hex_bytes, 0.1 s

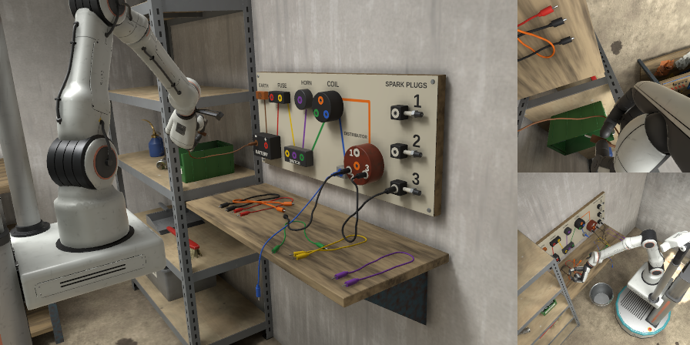R -230 287 1664, 20 14 97, -51 86 -2, 0, tips 24 50 156, 26 77 158, 9 64 89, -15 61 79, -32 60 72. Base. Camera 1315, -2 26 97, 100 7 0

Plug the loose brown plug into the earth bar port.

82E7588567DD7A3752FFF800800800800800800800800800800800800800800800800800800
